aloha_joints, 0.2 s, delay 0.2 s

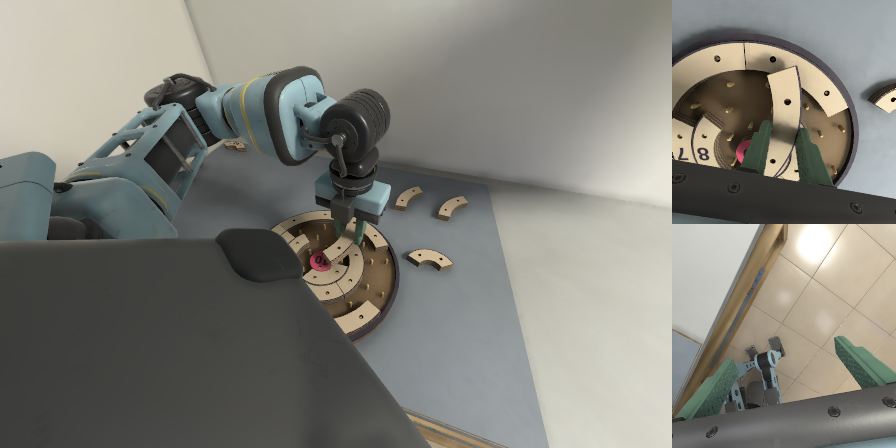R joints 152 74 -90 129 -68 105 -112, 376 -327 181, 0 0 -100, -17 -99 0, 110. L joints 127 65 -83 133 -84 95 93, 397 268 80, 1 0 -100, 43 -90 1, 28. Torso joints 269. Base. Head 52 47. Camera 204 63 409, 42 54 -73, 79 -62 0
[2.221, 1.134, -1.448, 2.316, -1.463, 1.666, 1.630, 0.25, 2.652, 1.283, -1.569, 2.247, -1.183, 1.828, -1.959, 1.00, 0.269, 0.000, 0.000, 0.000, 0.908, 0.819]

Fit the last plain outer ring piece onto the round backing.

[2.233, 0.844, -1.496, 2.257, -1.480, 1.630, 2.047, 0.23, 2.649, 1.284, -1.571, 2.249, -1.186, 1.825, -1.958, 1.00, 0.270, 0.000, 0.000, 0.000, 0.907, 0.819]
